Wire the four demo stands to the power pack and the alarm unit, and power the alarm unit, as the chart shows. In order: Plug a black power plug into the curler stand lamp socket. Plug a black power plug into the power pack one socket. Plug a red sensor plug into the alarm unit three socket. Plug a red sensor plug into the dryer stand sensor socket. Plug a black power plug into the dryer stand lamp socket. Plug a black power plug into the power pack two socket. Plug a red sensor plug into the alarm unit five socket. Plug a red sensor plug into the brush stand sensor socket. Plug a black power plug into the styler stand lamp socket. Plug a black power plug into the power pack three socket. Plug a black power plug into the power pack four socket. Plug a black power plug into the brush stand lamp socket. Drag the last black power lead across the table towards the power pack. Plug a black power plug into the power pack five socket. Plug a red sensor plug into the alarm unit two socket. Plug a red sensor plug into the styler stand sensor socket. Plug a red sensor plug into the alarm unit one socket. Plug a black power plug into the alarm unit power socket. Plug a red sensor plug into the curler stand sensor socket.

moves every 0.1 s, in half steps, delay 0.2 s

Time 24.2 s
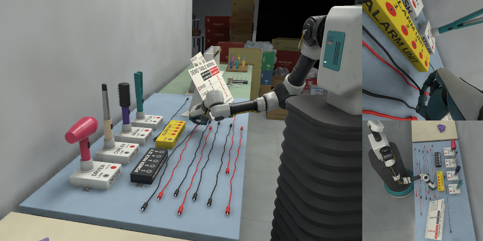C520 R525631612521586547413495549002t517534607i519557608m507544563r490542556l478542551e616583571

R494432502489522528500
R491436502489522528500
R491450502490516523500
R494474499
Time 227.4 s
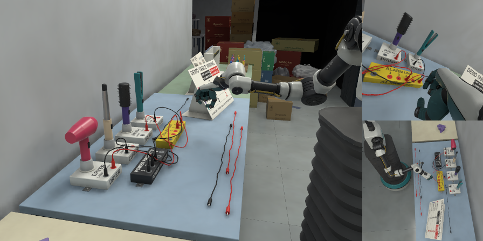C520 R528601583484598514425479562012t517528607i518566608m506544574r490540566l478539559e632573546

R564526577522478476500
R564532574522480476500
R564540574522480476500
R566548570522480476500
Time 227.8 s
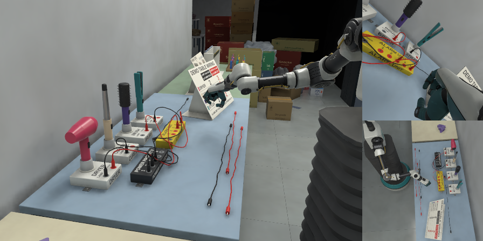C520 R542606601497596528413484546012t517528607i518566608m506544574r490540566l478539559e643559558

R565554566521480479500
R564566557521482479500
R559574545520484480500
R547578529517486482500
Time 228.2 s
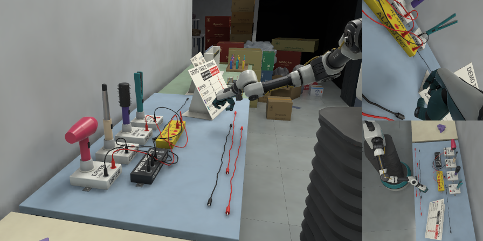C520 R556617616507590543405493531012t517528607i518566608m506544574r490540566l478539559e648553561

R532572516513488488500
R518558504507492492500
R509540498
R503518498502500499500
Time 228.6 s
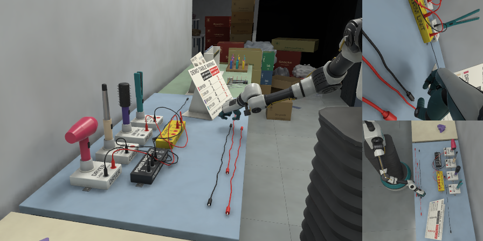C520 R565633623513584553402501522012t517528607i518566608m506544574r490540566l478539559e648564554

R500504497
hold
R500496497
hold
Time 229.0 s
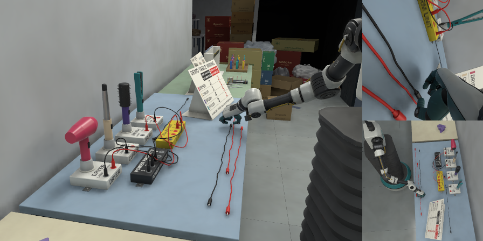C520 R566637623513583554402502521012t517528607i518566608m506544574r490540566l478539559e646568551

hold
hold
hold
R499494498
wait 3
R502510496501502502500t500501500i500499500
R504520495502506503500
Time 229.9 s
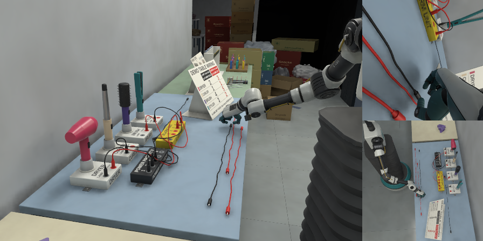C520 R565637623513583554402502521012t517528607i518566608m506544574r490540566l478539559e646568551

R504520495502506503500
R500512497t500497500i500502500
R500504497
hold
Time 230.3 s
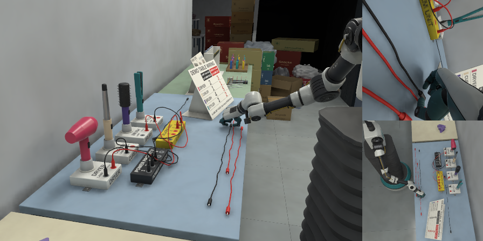C520 R566640623514583554403500524011t517529607i518565608m506544574r490540566l478539559e644571549

R502502499
Rt501494501i499503500
R505500496t501494501
R508500497t501491501i499505500
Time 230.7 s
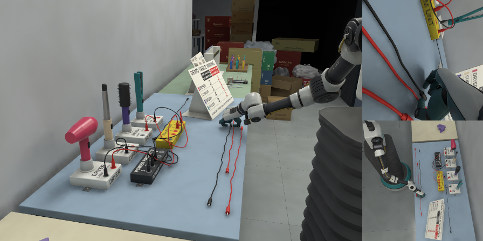C520 R566641623514583554403500524014t516527605i518567608m506544574r490540566l478539559e644571548

R509500496t501492501
R509500496
R511500494t502495501i500501500
R510500497
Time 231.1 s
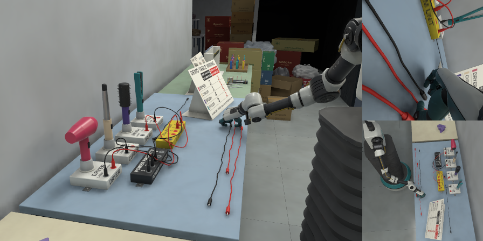C520 R566641622514583554403500524024t516520606i517573608m506544574r490540566l478539559e645571549

R508496497t503497501
R503492498t501502501i500498500
R499492498t500504500
R494494499t500505500i501495500
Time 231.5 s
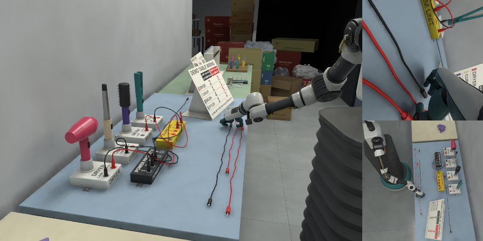C520 R568640622514583554403500524026t517517607i517573608m506544574r490540566l478539559e647570549

R492494499t500504499
R492496499t501508500i501495500
R494498499t500500499i500498499
R497500500t500501499i501496498m500500498r500500498l501500499
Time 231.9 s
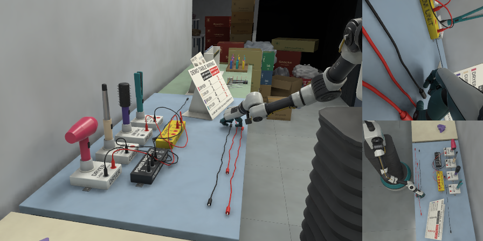C520 R567640623514583554403500524018t517523607i517568608m506544574r490540566l478539559e645570549

R499502498t500501500i500498500m500499500r500499500l501500500
R500504497i500499501r500500501
R500504497t500502500i499501501m500500501r500500501l500500501
Rt500502499i500497499
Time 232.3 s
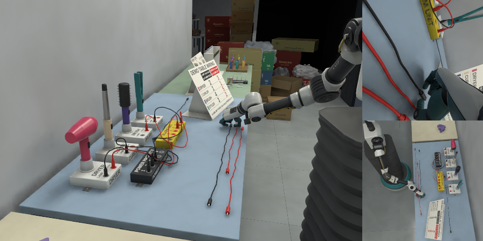C520 R566641623514583554403500524013t517526606i518565607m506543574r490540565l479539559e644571548

Rt501505498i501495498m500500497r500500497l500500498
R500500497t501506498i501493498
Rt500500501i499502501m500500501r500500501l500500501
Rt500502502i500498503r500500502l500500502
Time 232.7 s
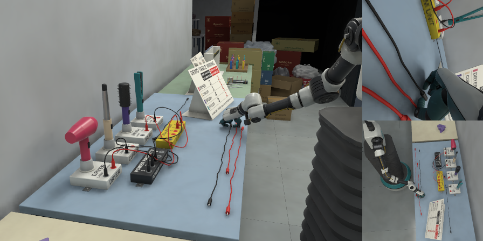C520 R566641623514583554403500524010t517529605i518563606m506543573r490540566l479539559e644572548

Rt500502502
Rt500503501
R502502499500500500500t500504500i500495500
Rt500504500
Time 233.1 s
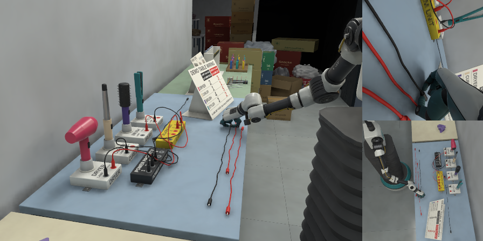C520 R566641623513583554403500524005t517532606i518560608m506543574r490540566l479539560e644572548

Rt500499500i500499500
Rt501502498i500498498m500500499r500500499l500500499
R504502499t501504497i501495497m500500497r500500497l501500497
Rt501506497i501494497
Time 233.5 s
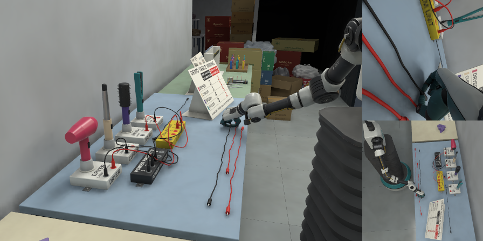C520 R565641623513583554403499524002t517534607i518558608m506543574r490540566l479539560e644572548

Rm500500497r500500497l501501497
Rt501506498i501494498m500500497r500500497l501500498
R503500498m500500497l500500498
Rm500500497r500500497l500500498
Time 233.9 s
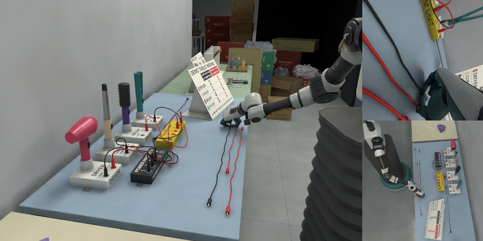C520 R566641623513583554403499524001t517534606i518558607m506543570r490540562l479540556e644572548

hold
Rt501506497m500500497r500501497l500501498
R503498498t501508496i501492496m500500497l500501498
R500486497t502512494i502488494
R498472497500500500500m500501498r499501499l500501499
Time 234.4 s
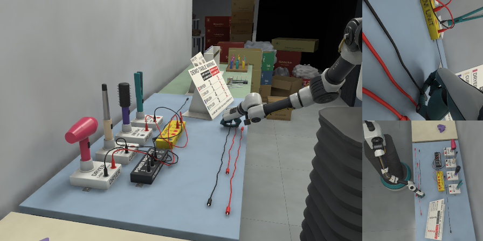C520 R566641623513583554403500524001t517534606i518558607m507544565r490541558l479541553e644571548

R491450494498502504500i502489494r499501499l500501499
R487436492496504508500t501508496i502493496m500501498r500501498
R474416485491508512500t500506497i501494497r500501499
R462406476486514515500r500501499l500500499
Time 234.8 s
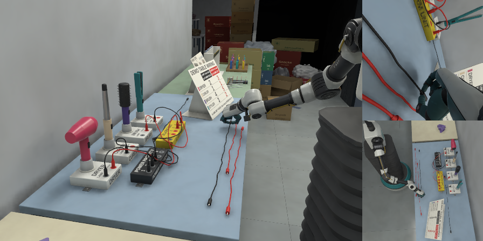C520 R564633622511584553403497525002t517534606i518557608m507545563r490542557l478542551e648566553

R451404465485516519500t501507497r500501499
R443410455481516522500t501506497
R439416449481518522500
R435422444480520523500
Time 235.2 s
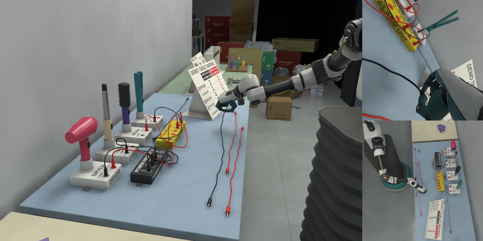C520 R556617617506589544407489535002t517534606i518557608m507545562r490543556l478542551e649556559

R432432436479520526500
R431440432479520526500
R430448428479520526500
R430452428479520526500
